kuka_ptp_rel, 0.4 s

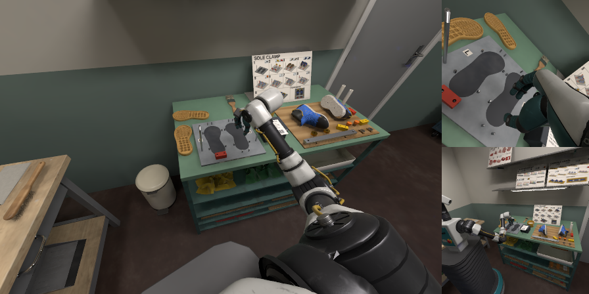R joints 22 40 108 35 -87 15, 510 -413 125, 0 -1 -100, 100 -8 1, 36, tips 15 21 124, 24 72 125, 7 72 126, -10 40 66, -21 39 60. Torso joints 350. Base. Head -30 45. Camera 78 -46 601, 59 -35 -73, -50 -87 1

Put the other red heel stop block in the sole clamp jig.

PTP_REL {A1 0.56, A2 14.30, A3 -5.75, A4 17.04, A5 6.26, A6 -4.77}
GRIP(36.4)
